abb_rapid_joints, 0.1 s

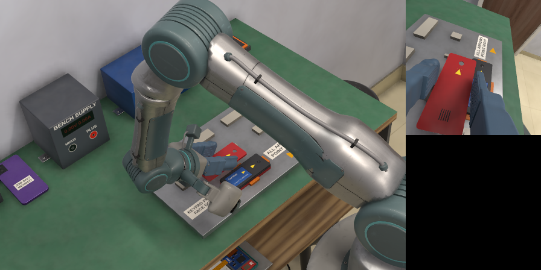R joints -8 56 108 -63 61 -19, 490 -130 68, -14 -81 -57, -99 15 3, 49. Torso joints 262. Camera -180 618 1173, 50 -50 -71, -77 -64 -9
MoveAbsJ [-8.2,56.2,108.5,-63.2,61.2,-18.9], vmax, fine, tool0;
g_MoveTo 49.1;
Set_torso [262.3];

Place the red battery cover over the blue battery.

MoveAbsJ [-6.2,55.6,114.9,-67.6,58.5,-13.3], vmax, fine, tool0;
g_MoveTo 47.7;
